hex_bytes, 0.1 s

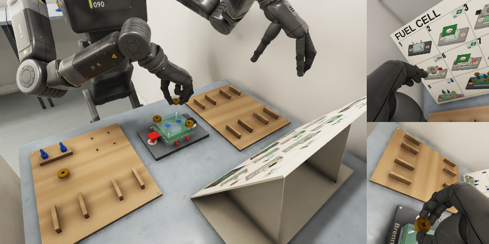R -12 352 527, 0 100 0, 94 0 33, 16, tips 15 30 124, 24 63 125, 6 60 125, -10 42 56, -22 42 51. L 242 211 490, -1 100 0, -80 0 59, 96, tips 15 12 123, 21 -106 124, 4 -106 125, -13 -107 122, -28 -105 102. Base. Camera 446, 2 64 77, 100 -3 0

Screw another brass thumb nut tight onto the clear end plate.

7F37F982C7F68047FDFBC800800800800800800800800800800800800800800800800800800800800800000800800800800800800800800800800800800800800800800800800
